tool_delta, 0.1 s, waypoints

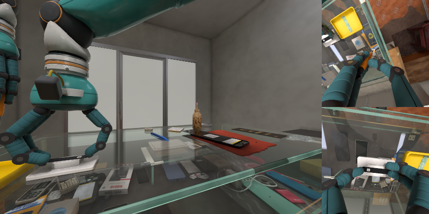R -168 92 194, -1 100 0, -87 -1 -49, 48, tips 0 -34 134, 12 29 131, -12 34 135. L -393 -30 254, 7 100 -4, -99 7 13, 0, tips 0 -7 136, 12 -22 156, -12 -15 155. Base. Head -22 0. Camera 113, 0 0 100, 100 0 0

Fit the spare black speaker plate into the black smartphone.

R500500491500500500485t500502498i500499500m500497499 L500500500500500501500t500499499i499504499m500501500 B500500500 E500497
